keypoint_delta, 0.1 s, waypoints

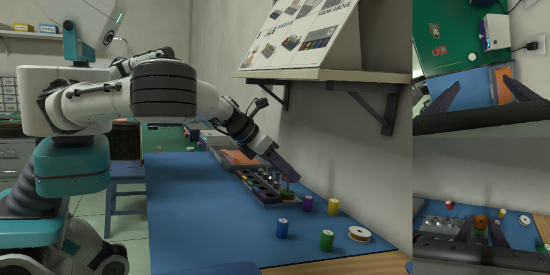R 238 245 699, 74 65 18, 23 0 -97, 41. L -75 157 1154, 36 93 9, 90 -37 21, 128. Base. Camera 326, 1 21 98, 100 -4 0

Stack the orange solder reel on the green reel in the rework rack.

R500512500501500494499499506 L500500500501500500502501500 B500500500
